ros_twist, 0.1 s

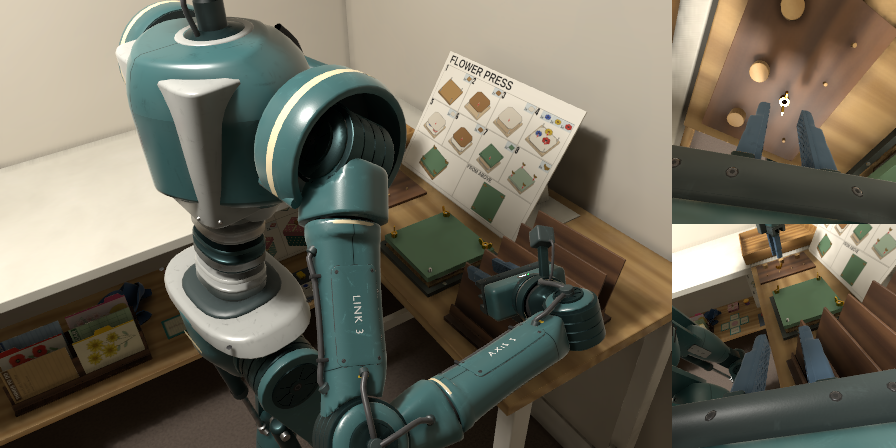R 267 -278 184, 31 87 -38, 94 -33 1, 32. L 433 215 67, -1 -1 -100, 11 -99 1, 30. Base. Camera -291 -699 793, 45 66 -60, 79 -61 -9

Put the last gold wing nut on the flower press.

right_twist: {linear: {x: 0.000, y: 0.000, z: 0.000}, angular: {x: 0.00, y: 0.00, z: 0.00}}
right_gripper: {position: 0.032}
left_twist: {linear: {x: -0.009, y: -0.005, z: -0.080}, angular: {x: 0.00, y: 0.00, z: 0.08}}
left_gripper: {position: 0.009}
cmd_vel: {linear: {x: 0.000, y: 0.000}, angular: {z: 0.00}}
